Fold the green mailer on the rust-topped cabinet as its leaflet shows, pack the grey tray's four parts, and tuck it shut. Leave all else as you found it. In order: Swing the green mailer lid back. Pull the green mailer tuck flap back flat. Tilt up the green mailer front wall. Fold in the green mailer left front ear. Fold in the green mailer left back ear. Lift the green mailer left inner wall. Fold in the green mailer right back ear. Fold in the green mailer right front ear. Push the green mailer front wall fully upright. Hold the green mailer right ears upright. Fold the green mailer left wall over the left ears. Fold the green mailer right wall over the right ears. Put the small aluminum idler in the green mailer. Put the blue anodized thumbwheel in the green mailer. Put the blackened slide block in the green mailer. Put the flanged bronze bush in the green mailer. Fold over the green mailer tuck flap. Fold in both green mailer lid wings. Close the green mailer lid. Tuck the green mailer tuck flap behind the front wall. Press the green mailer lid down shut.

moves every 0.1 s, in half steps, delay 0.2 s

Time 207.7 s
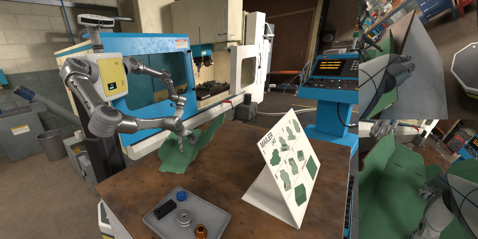C521 R497633477502600501560498580091t510497634i525605635m507604635r489605631e421553401 L483637559500600500529500596038t530396601i528348609m505335611r482344605e458543649

L542488458r498500499
L534490450
L520494444r497499498
Rt500500501 L508496442m499499499r499499499
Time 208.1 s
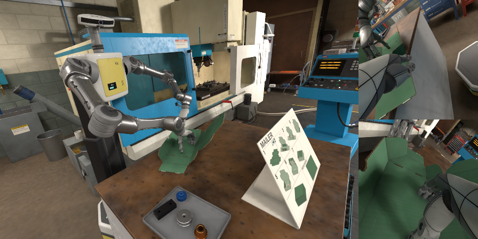C521 R497633477502600501559498580091t510497634i525605635m507604635r489605631e421553401 L493634552500600500529500596038t530396601i528348609m505335611r482345606e464545642

L494500442500500500500
Rm500510501 L482504444m499498497
R494516498t500502500i500498501m500502501 L470508450r501500501
Rt500508500i500495501m500498500 L466510460i501496495m500500499
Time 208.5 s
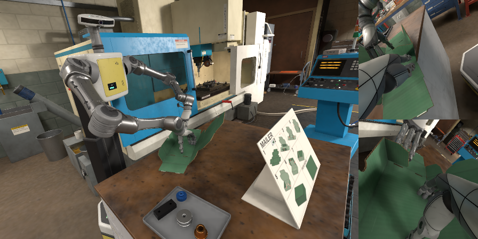C521 R497633477502600501559498580090t510498635i525605635m507604635r489605631e421553401 L496633541499600501529500596038t530396601i528348609m505335611r480343605e469549635

Rt500516501i499491501m500495500 L474508476
Rt500520501i499490501m500494500 L492500496i502496494m500500501
Rt500517501i499492501 L520484528i502496494
Rt500512501i500495501m500496501 L544468556i502496494
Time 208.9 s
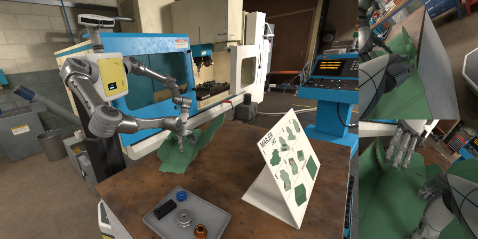C521 R497633477501600500559499580088t510498634i525602636m507604635r489605631e421552401 L490635532499600501529500596038t530396601i528348608m505335609r481343605e469554631

Rt500507500i500497500m500499501 L552466576i502497494
Rt499504500i500499500m500500501 L551476580i500499498
Rt499501500m500501501 L556490574
Rt499500500i500501500 L566502566i499500499
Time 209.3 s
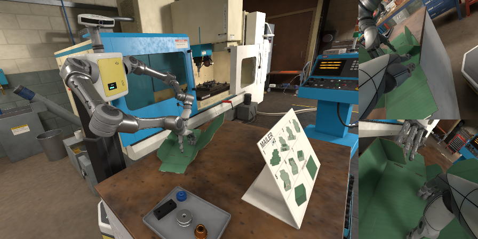C521 R497633477501600500559500581082t511503635i525601636m507601635r489605631e421552401 L497630542500600500529500596039t530396601i529346606m505334610r481343605e469547636

Rm500502501 L578512555i500499499
Rt499499499i500502499 L584518545i500499499
Rt499498499 L588518517i500499498
L590516491i500498497
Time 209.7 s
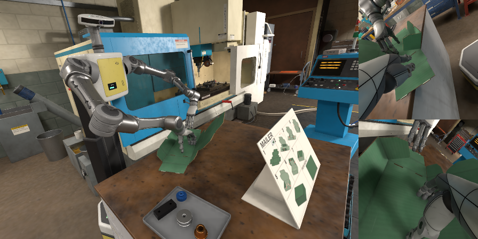C521 R497633477501600500559499581082t511502635i525601636m507601635r489605631e421552401 L511630557500600500529500596038t530396601i529349609m505334610r481343605e469543639

Ri500501500 L594516475i500497496e551522412
Rt499498500 L592516471e551518402
L584516465e547518394
Rm500503501 L566516454e539516394
